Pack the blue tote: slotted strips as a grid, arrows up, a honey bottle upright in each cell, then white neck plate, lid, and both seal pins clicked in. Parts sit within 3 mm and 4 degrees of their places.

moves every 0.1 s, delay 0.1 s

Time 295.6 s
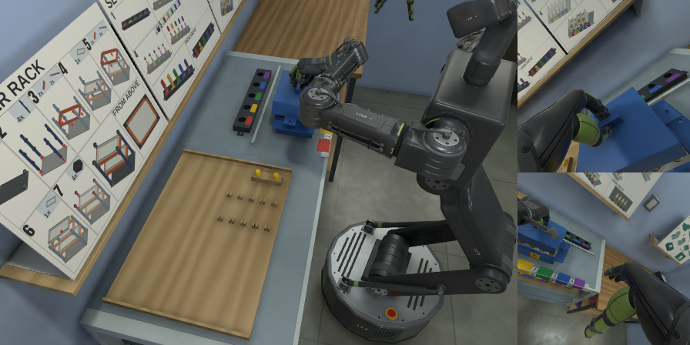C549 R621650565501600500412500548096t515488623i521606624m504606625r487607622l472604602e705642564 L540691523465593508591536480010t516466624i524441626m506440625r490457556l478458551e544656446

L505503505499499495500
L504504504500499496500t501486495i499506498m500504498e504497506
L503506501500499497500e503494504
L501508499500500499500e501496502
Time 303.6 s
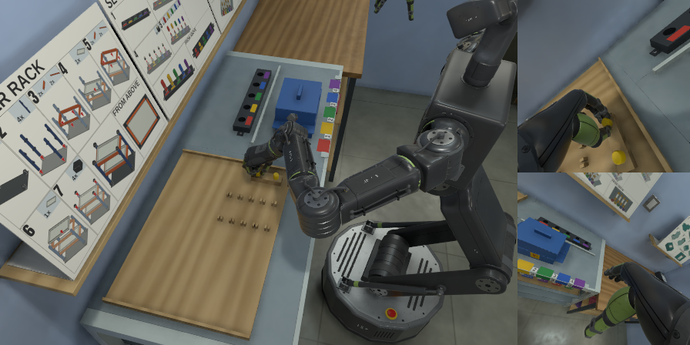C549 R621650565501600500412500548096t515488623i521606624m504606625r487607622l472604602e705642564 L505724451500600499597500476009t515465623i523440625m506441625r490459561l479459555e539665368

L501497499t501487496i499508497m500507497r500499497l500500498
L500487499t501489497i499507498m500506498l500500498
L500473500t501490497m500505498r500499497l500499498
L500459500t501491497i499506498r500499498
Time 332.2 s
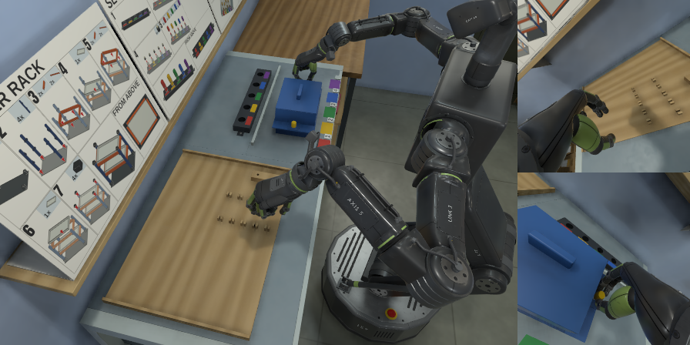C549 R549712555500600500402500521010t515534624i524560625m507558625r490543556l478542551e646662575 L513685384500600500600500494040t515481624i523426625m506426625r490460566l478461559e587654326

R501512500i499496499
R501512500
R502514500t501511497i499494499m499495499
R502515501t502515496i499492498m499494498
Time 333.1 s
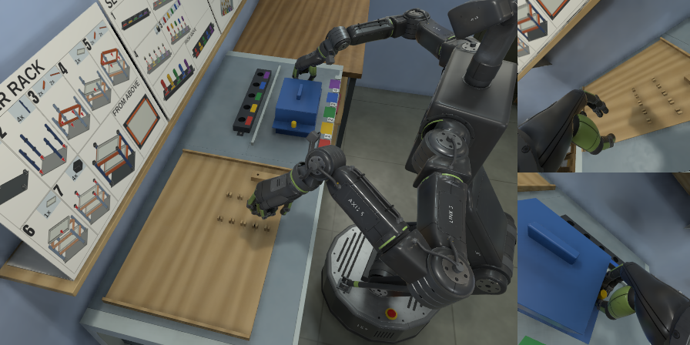C549 R549716555499600500402499521009t514534624i524560625m506557624r490543556l478542551e646664575 L514684384500600500600500494040t515481624i523426625m506426625r490460566l478461559e587654326

R501506501t502506499i499496499m500499500r500500501l500500501
R501502500t502510497i499494498m500497499
R501498500t503513496i499492498m499495498r499500500
R501495500m500495498
R501495500l500500499
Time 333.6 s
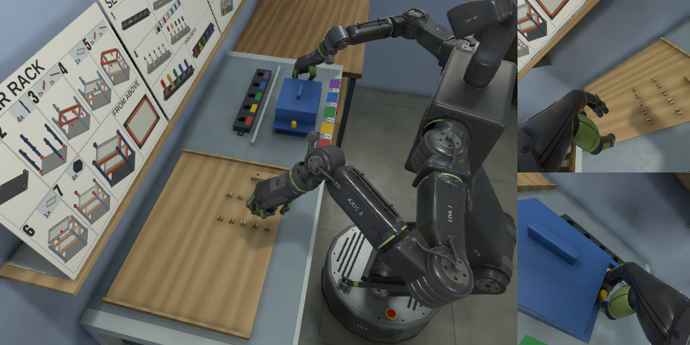C549 R549715555501600500402501521010t515534624i524560625m506557624r490543557l478542552e645664575 L513685384500600500600500494040t515481624i523426625m506426625r490460566l478461559e587654326

Rt502511497i498493498m500496499
Rt502510497m500497499
R501497500t502509498i498494498
Rt501506499i499496499m500498499
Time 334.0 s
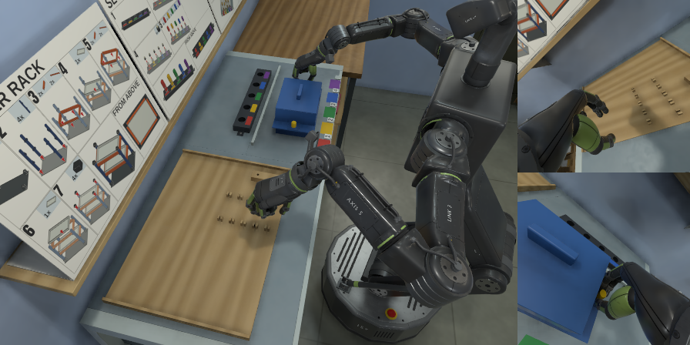C549 R549715555501600500402501521010t515534624i524560626m506557625r489543556l478542551e645664575 L513685384500600500600500494040t515481624i523426625m506426625r490460566l478461559e587654326

Rt500502500i500499500m500499500
Rt500499500i500501500m500501500
Rt500497500i500503500m500503500
Rt500495500i500505500m500505500
Rt500494500i500505500m500509500r500500502l501499504
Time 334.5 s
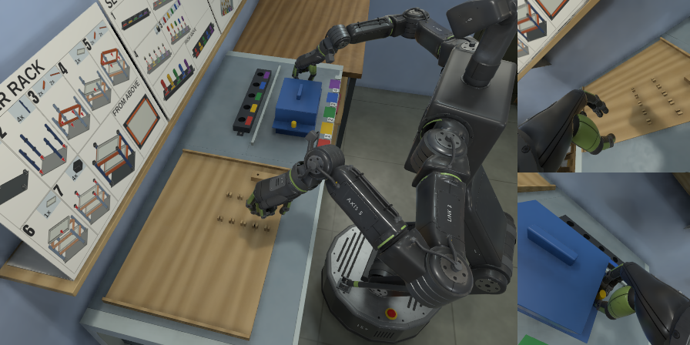C549 R549715555500600500402500521014t515532625i524562626m506559625r489543556l478542551e646664575 L513685384500600500600500494040t515481624i523426625m506426625r490460566l478461559e587654326

Rt500497499m500506500r500498507l501499503
Ri500501499l501498506
R502499500r500499502l500500503
R501494499t500500501r500500502l500500503
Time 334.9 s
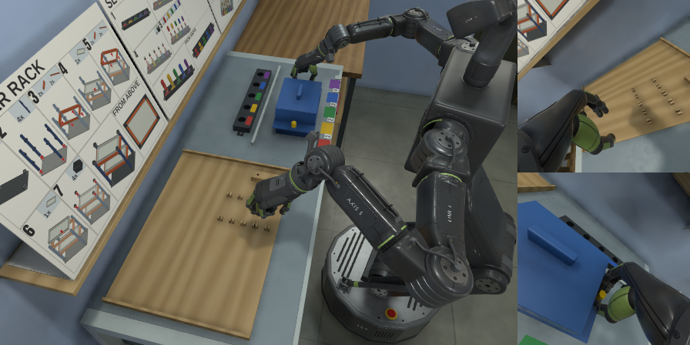C549 R549714555500600500402500521024t515528624i524567625m506566625r490541563l478540556e646664575 L513685384500600500600500494040t515481624i523426625m506426625r490460566l478461559e587654326

R501488499r500500502l500500502
R501485498
R502487498r500500502
R501491499l501500501
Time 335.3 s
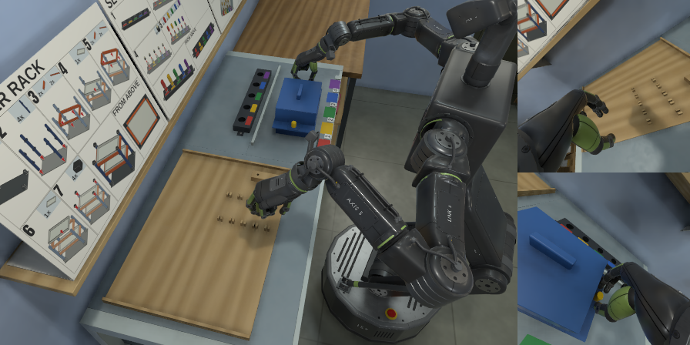C549 R549710554500600500402500521024t515527625i524566625m506566625r490541564l478540558e645662575 L513685384500600500600500494040t515481624i523426625m506426625r490460566l478461559e587654326

Rr500500501
hold
Rt500507499i500497500m500496500r500499501l500499501
hold
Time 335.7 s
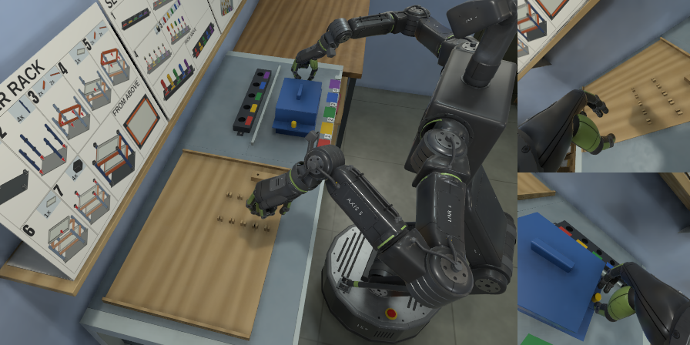C549 R549709554500600500402500521022t515528625i524566625m506565625r490541566l479540559e645662575 L513685384500600500600500494040t515481624i523426625m506426625r490460566l478461559e587654326

Ri500497500m500496500
Rt500504500i500497500m500495500
Rt500503500i500497500
Rt500503500i500496500m500495500
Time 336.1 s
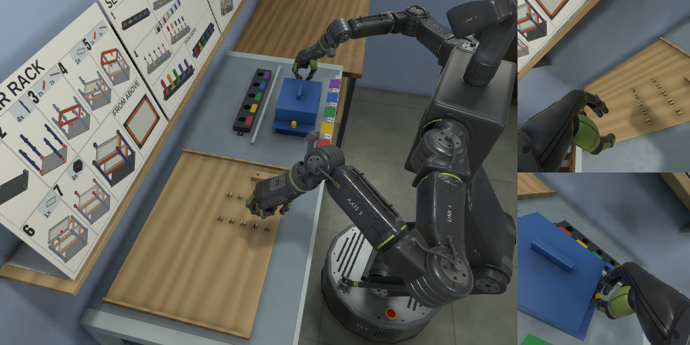C549 R549709554500600500402500521012t515535624i524562625m506560625r490540566l478539560e645662575 L513685384500600500600500494040t515481624i523426625m506426625r490460566l478461559e587654326

Rt500504500i500496500m500495500
Ri500496500m500495500
Rt500503500i500496500m500495500
Rt500504500i500496500m500495500
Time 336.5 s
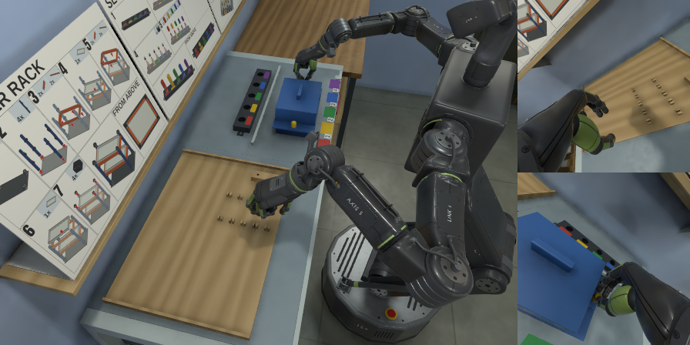C549 R549709554500600500402500521002t515539624i524558625m506554625r490540566l478539560e645662575 L513685384500600500600500494040t515481624i523426625m506426625r490460566l478461559e587654326

R501500500t500504500i500496500m500497500
R501503500i500496500
R501507500i500496500
R501507501t500505498i499499499m500497498
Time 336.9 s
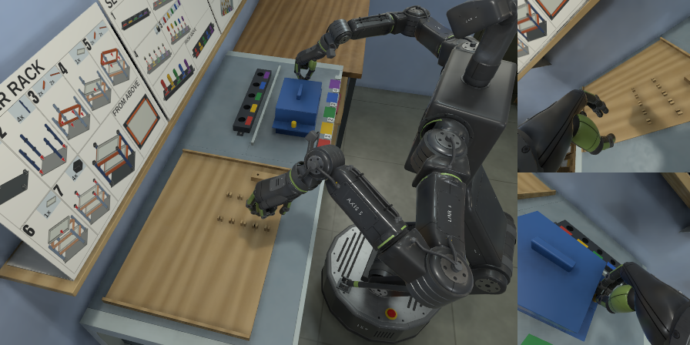C549 R549710554500600500402500521000t515541625i524553625m506550625r490540566l478539560e645662575 L513685384500600500600500494040t515481624i523426625m506426625r490460566l478461559e587654326

R501508500t501509497i499498499m500497499r500500497l501500497
R501510500t502522491i498493496m499492496
R501511500t502518493i498494497m499493497
R501513500t501512496i499498499m500496499r500500497l501501498
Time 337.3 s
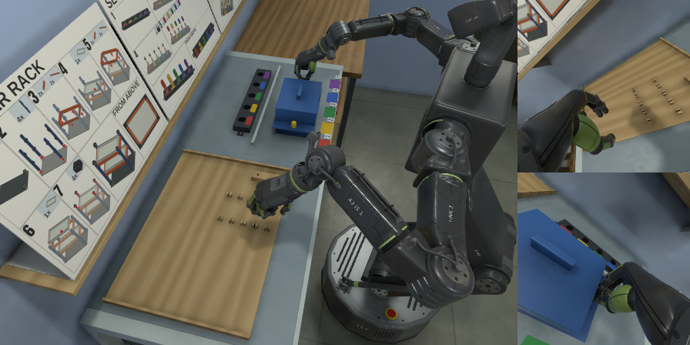C549 R549711554500600500402499521000t515543624i523551624m506549624r490540564l479539557e645663575 L514684384500600500600500494040t515481624i523426625m506426625r490460566l478461559e587654326

R501515501t501507498i499500500m500498500r500501498l500501499
Rr500501499
Ri500499500
hold
R501511502r500500501
R501510502
R501507502
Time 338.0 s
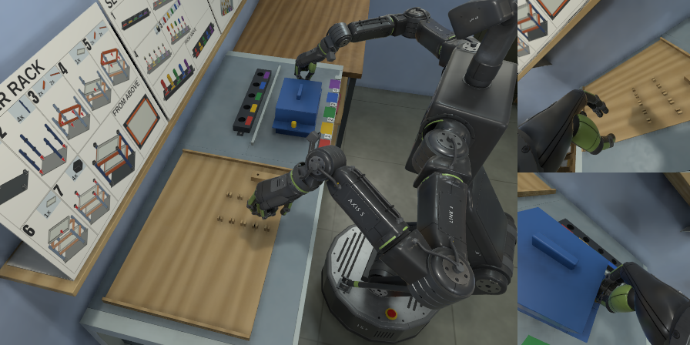C549 R549712554499600500402499521000t515543624i523552625m506548624r490540563l478540556e645663575 L514684384500600500600500494040t515481624i523426625m506426625r490460566l478461559e587654326

R501502501l501500501
R501498501
R501495501t500506498e501493501
R501495501t500501499i500502500m500503500r500500501e501493501
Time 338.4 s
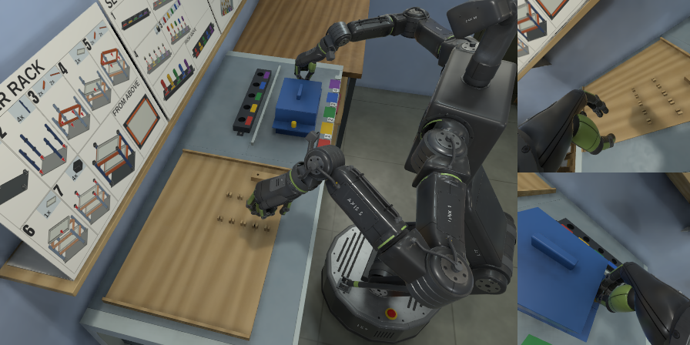C549 R549711554501600500402501521000t516543624i523553625m506549625r490541563l479540557e645663575 L513685384500600500600500494040t515481624i523426625m506426625r490460566l478461559e587654326

Rt499491500i501509501m500511501r500500502l500500502e499497500
Rt499484500i501513501m500518501
Ri500512500r500500502
Rt500490500l500499501
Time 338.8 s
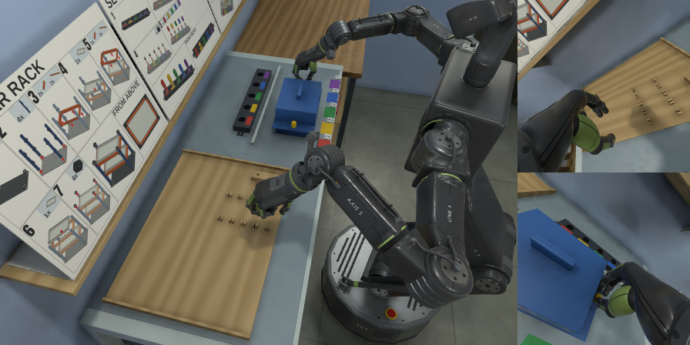C549 R549711554501600500402501521019t515530624i524564626m506565626r490540565l479540559e645661575 L513685384500600500600500494040t515481624i523426625m506426625r490460566l478461559e587655326

hold
hold
hold
R501503500
R501507500
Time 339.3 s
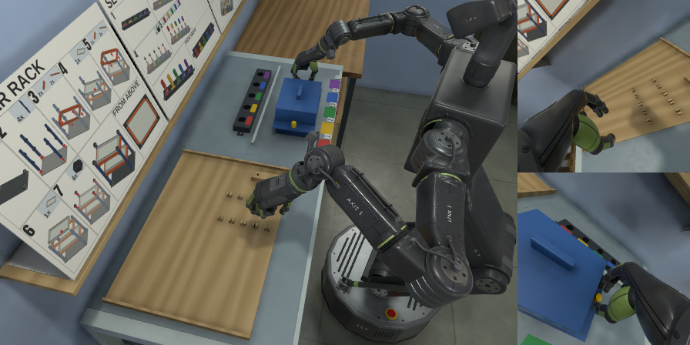C549 R549711554500600500402500521026t515527624i524567625m506568626r490540566l479539559e645662575 L513685384500600500600500494040t515481624i523426625m506426625r490460566l478461559e587655326

R501509500
R501508501
R501504501
R501501500
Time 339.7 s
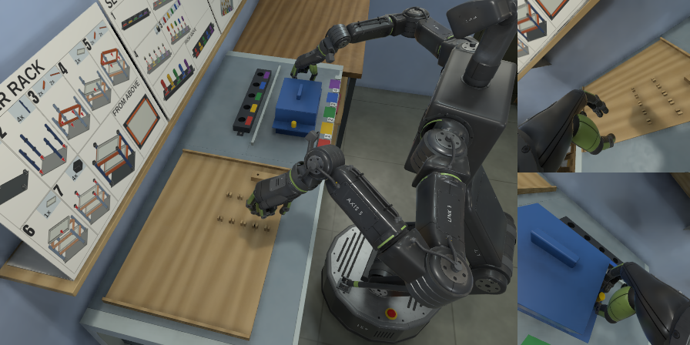C549 R549714554501600500402501521026t515527624i524567625m506568626r490540566l479539559e645663575 L513685384500600500600500494040t515481624i523426625m506426625r490460566l478461559e587655326

hold
Rt500505500i500496500m500494499
hold
Rt500505500m500494499
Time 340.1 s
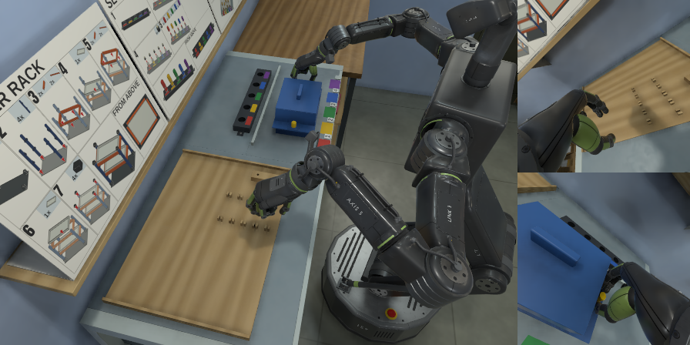C549 R549715554500600500402500521022t515528624i524565625m506565625r490540566l479539559e645663575 L513685384500600500600500494040t515481624i523426625m506426625r490460566l478461559e587655326

Rt500504500i500496500m500496500
Rt500503500i500496500
Rt500500499i500501500m501500500
Rt501510497i499497499m500495498r500500499l500500499
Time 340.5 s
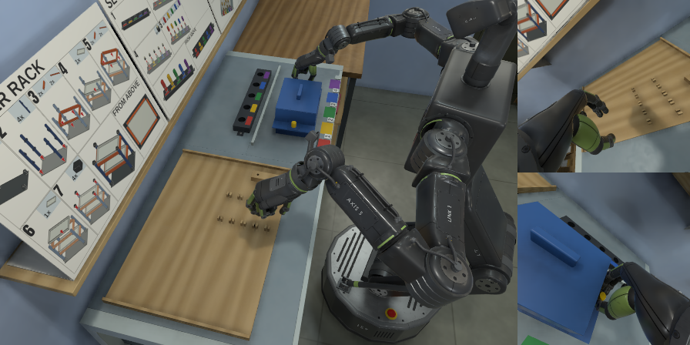C549 R549715554500600500402500521014t515532624i524560625m506561626r490540566l479539559e645663575 L513685384500600500600500494040t515481624i523426625m506426625r490460566l478461559e587655326

Rt502519493i499494497m499491495r500500497l501500497
R501498500t502521492i499491497m499489495
R501496500t502518493i499494498r500500497l501501497
Rt501518493i499494498r500500497l501501497
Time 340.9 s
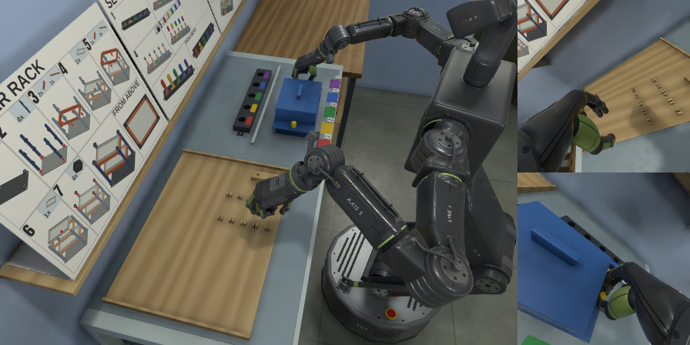C549 R549715554501600500402501521010t516535623i523559624m506561625r490540563l479539557e645663575 L513685384500600500600500494040t515481624i523426625m506426625r490460566l478461559e587655326

Rt502520492i499492497m500488494
R501496500t502523491i499491497m499487494r500500497l500500498
Rt502524490i498491497m499486494r500501497l500500498
R501496500t502523491i498491497l500500498
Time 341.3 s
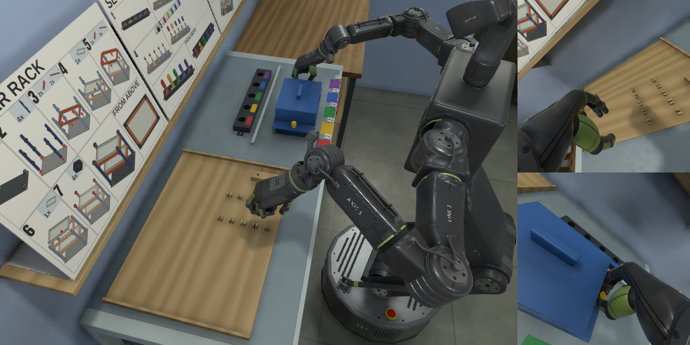C549 R549715554501600500402501521009t516536623i524558624m506561625r490540560l479540554e645663575 L513685384500600500600500494040t515481624i523426625m506426625r490460566l478461559e587655326

Rt501512496i499495498m500493497r500500499l500500499 L502499507
Rt500499500i501500500m501500500r500499502l500500501 L502500519
R501490500t500498500i501502500m501502500r500500502 L503502533500501500500
R501478500t500496500i500504500m501504500r500500502 L505503545500502500500
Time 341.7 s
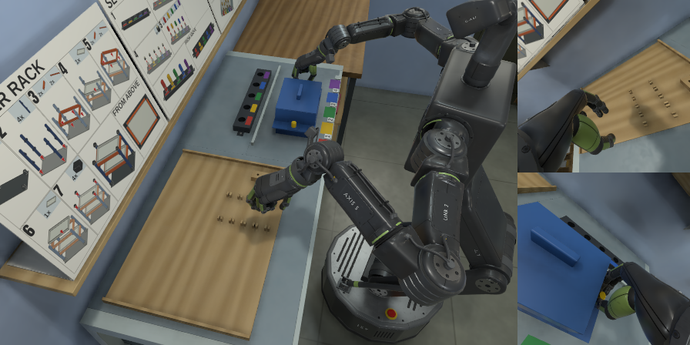C549 R549714554500600500402500521012t516534624i524559624m506562626r490540559l479540553e645663575 L513685390500600500600500493040t515481624i523426625m506426625r490460566l478461559e584654327

R502469500t500499500i500501500m500501500l501500501 L506503551500502500500
R503464500t499486501i500514501m500512500r500500502l501499502 L507504552500502500500
R509460505t499475501i500526501m500523500r500500503l500499504 L508504552500502500500
R519459512t499465501i500536501m500532500r500501503 L509503552500502500500
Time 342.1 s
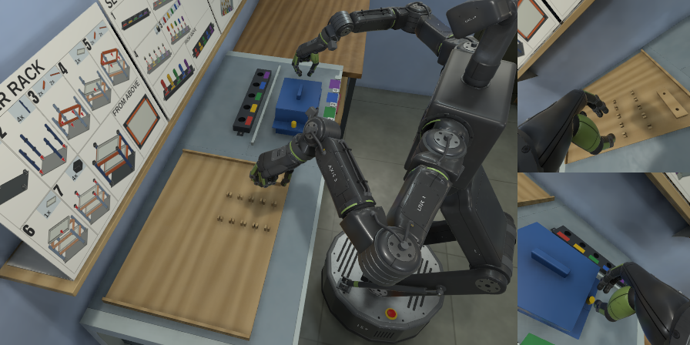C549 R550698555500600500402500521037t515522625i524573625m507574626r490540562l479539556e646657576 L516687414500600500599500490040t515481624i523426625m506426625r490460566l478461559e562653339

R530462520t500469499i500532499m500532500r500500503l500500503 L510502552500502500500t500496500i500505500m500505500
R537468525t500478497 L511503552500502500500e461497544
R536475524m500511499r500500502l500500502 L512503552500502500500t500496500i500505500m500505500e464497548
R528481519i499502499r500500501 L512503552500502500500t500497500i500505500m500505500e468496548
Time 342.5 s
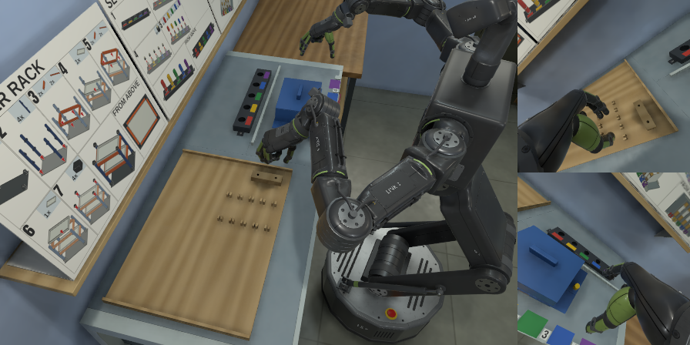C549 R564684564500600500402500522096t515490623i524605625m507605626r490540565l479539559e660652577 L519689437500600500599500487032t515477624i523430625m506430625r490460566l478461559e545652357

R518489512t500498500 L512504551500502500500t500497500i500505500m500505500
R508494505 L513503550501502500500t500497500i500505500m500505500
Ri500501500 L515504550501502499500t500497500i500505500m500505500
L515504550500502500500t500497500i500505500m500505500
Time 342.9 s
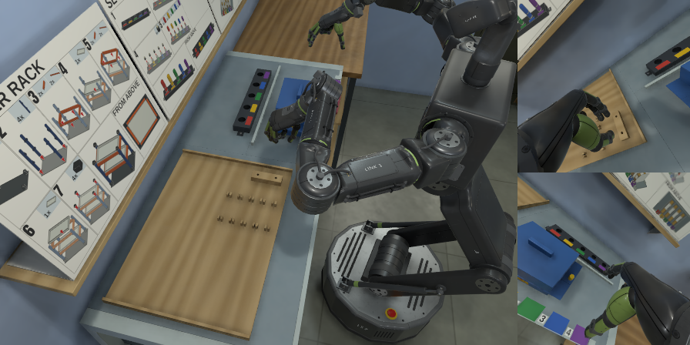C549 R568681568500600500402500522096t515488623i523605624m507606625r490541566l478539560e664652577 L524690456500600500599500485024t515475624i523436625m506436625r490460566l478461559e536651374

L516504549500502500500t500497500i500505500m500505500
L517503549501502500500t500502500i500505500m500505500e495499555
L517505549501502500500i500505500m500505500e499499554
L516508548i500505500m500505500e502503551
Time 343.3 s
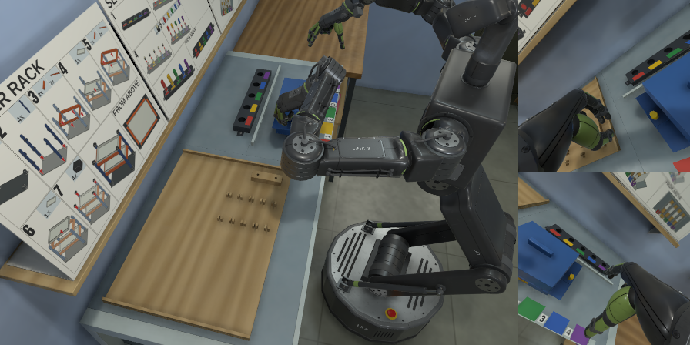C549 R568681568501600500402501522096t515488623i524606624m507606625r490541566l478539560e664652577 L530692478500600500598500482016t515473624i524442626m506442625r490460566l478461559e531652398

L514515543500502500500i500506500m500505500e504507544
L512523535i500506500m500505500
L508526523501501500500t500493500i500503499m500502499
L504523510t502480495i498508496m499507495r500500498l501500498
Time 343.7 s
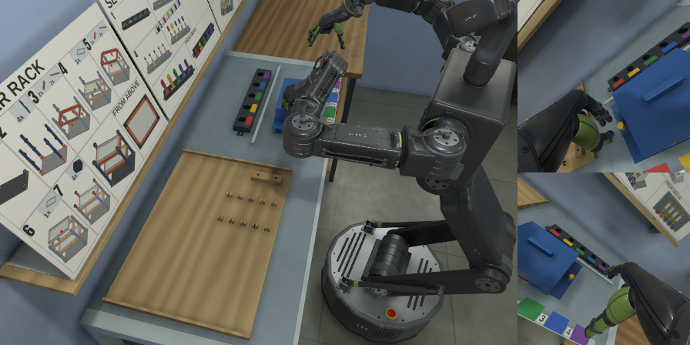C549 R568681568500600500402501522096t515488623i524606624m507606625r490541566l478539560e664652577 L536700496500600499598499480012t515475624i524448626m506448626r490460566l478461559e533654417

L501514502t500494501i500501500m500502500r501500500l501500500
L501506499t500497501r500500501
L501502498t499501502r500500501
Lt500496501
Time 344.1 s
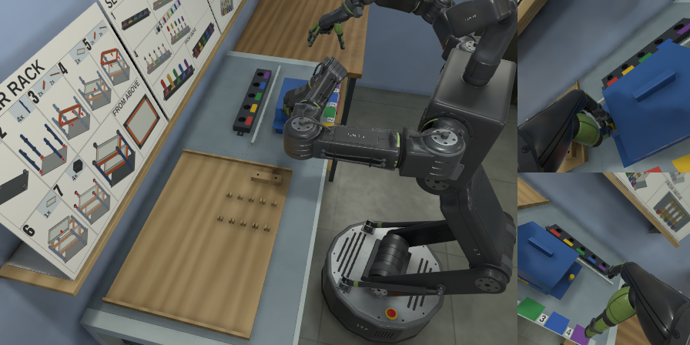C549 R568681568501600500402501522096t515488623i524606624m507606625r490541566l478539560e664652577 L536706498500600500598500479001t515466624i524450626m506450625r490460566l479461559e533659420

L500499499t500494500
Lt500494500
Lt500494499i500501499m500501499
Lt502482493i498508496m499508496r500500498l500500499
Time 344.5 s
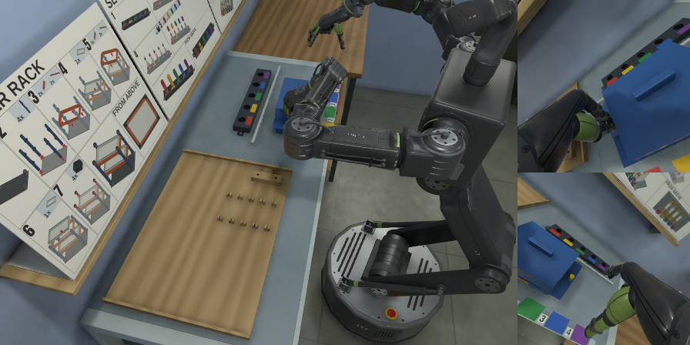C549 R568681568501600500402501522096t515488623i524606624m507606625r490541566l478539560e664652577 L536706498500600500598500479000t515461625i524450626m506450625r490460566l479461559e533659420

Lt503472486i496514493m498513492r500500497l500500497
R500498497 L501498497t503476489i496511495m499511494r500500497l501500497
Lt501486494i497507497m499506496r500500497
R500499497 L501498497t500497498i498502499m499501499r500500497l501500498
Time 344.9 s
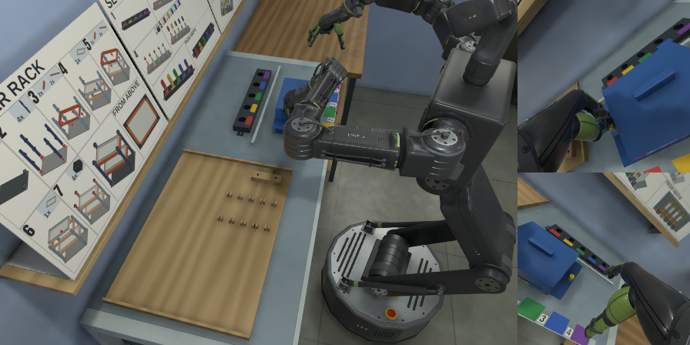C549 R568681568501600500402501522096t515488623i524606624m507606625r490541566l478539560e664652577 L536706497500600500598500479000t515456623i523450625m505452624r490460563l479460557e533659420

Lt500501500i501501500m500499501r500500497l500500498
Lr500500497l500500498
Lr500499498l500499498
Ll500499499
Lr499498500l500499500
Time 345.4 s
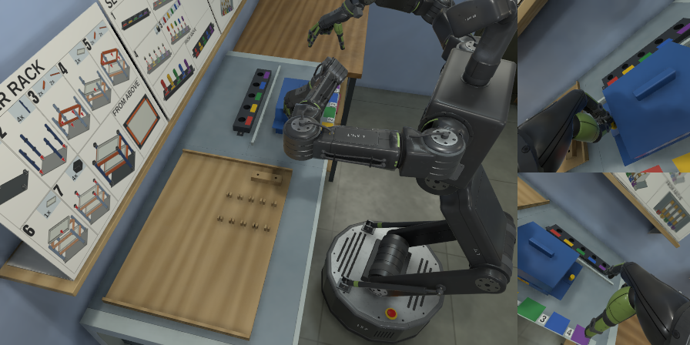C549 R568681567501600500402501522096t515488623i524606624m507606625r490541566l478539560e664652577 L536706497500600500598500479000t515459624i524450625m505451625r490459559l479459554e533659420

Ll500500501
Li499501499m500500499
Lr500500501
L500503499
L500508499m500501500
L500510499i499502500
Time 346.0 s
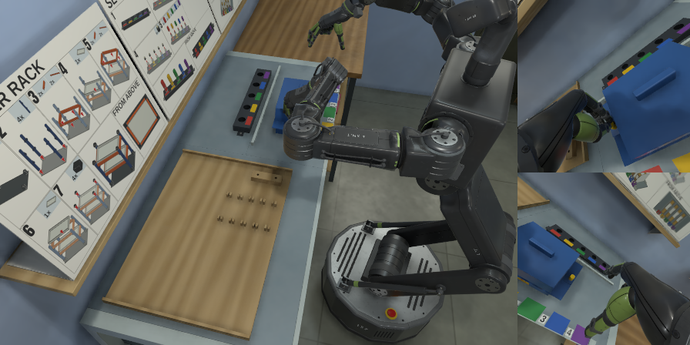C549 R568681567500600500402501522096t515488623i524606624m507606625r490541566l478539560e664652577 L536706497500600500598500479000t515458624i524450625m505450624r490459560l479460554e533659420

L500508499t500498500m501501500
L501507499
L501508498t500497499
L501510498t501489496i498505498m500503499l500500501
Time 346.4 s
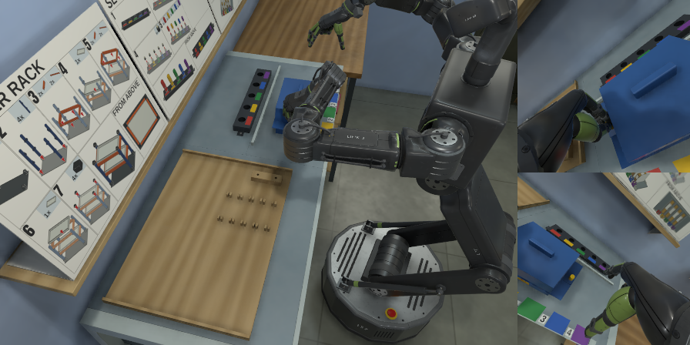C549 R568681567500600500402500522096t515488623i524606624m507606625r490541566l478539560e664652577 L536710498500600500598500479000t515459624i524450626m506452623r490459560l479460555e533661420

L500512498t503475488i496515493m499511495
R499499499 L501512498t505463478i493521489m498516490r500499498l500500499
Li494522489m498516491l501499498
Lr500499497
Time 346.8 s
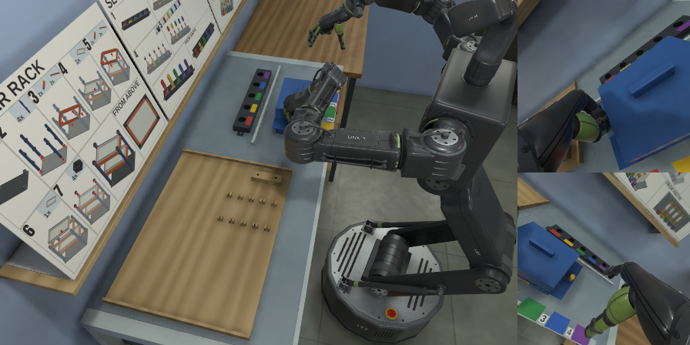C549 R568681567500600500402500522096t515488623i524606624m507606625r490541566l478539560e664652577 L536710498499600501598501479000t514458623i522449626m505455623r490459560l478460555e533662420

Lt505469483i494516492m499513493r500499497l500499498
Lt504474487i495513494m499510495
L499508498t503479490i496510495m499508496r500500499l500500499
L499503497t502484494i497508497m500505498r500501501l501501500e500497501
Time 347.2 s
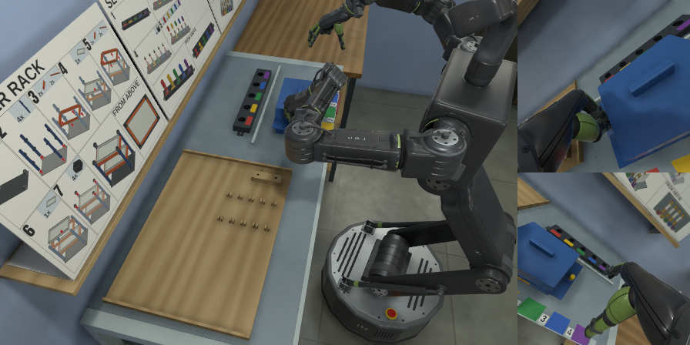C549 R568681567500600500402500522096t515488623i524606624m507606625r490541566l478539560e663652577 L536711498500600501598500479000t515456623i524454624m506455622r490457557l478458552e533662420

L499499496t502488495i499506497m500501499r500501502l501501501
L499494494t502485494i501506497m500501499
L500493496t500489495i499501499m499499499r500500502l501500502
Lt500501499i499495500m500492501l501501504
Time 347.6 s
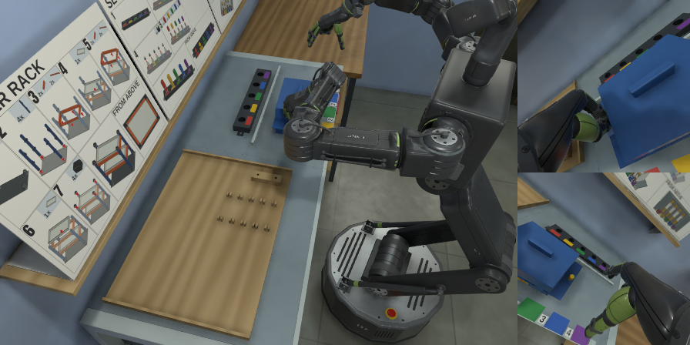C549 R568681567501600500402501522096t515488623i524606624m507606625r490541566l478539560e663652577 L536709497500600500598500479000t516457623i524451625m506454623r490458558l479459553e533660419

Lt499514501i500486500m501485501r500501507l500501503
L501498500t499518502i501486501m500485502
Li500487500m500485502l500500502
Ll500500502
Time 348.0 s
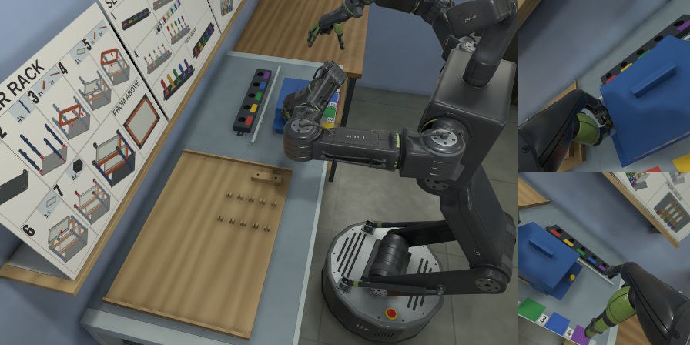C549 R568681567500600500402500522096t515488623i524606624m507606625r490541566l478539560e664652577 L536709497500600500598500479011t515466624i524439625m507441624r490459564l479460556e533660420

hold
Lm500499500l500500502
hold
hold
L500502499l500501501
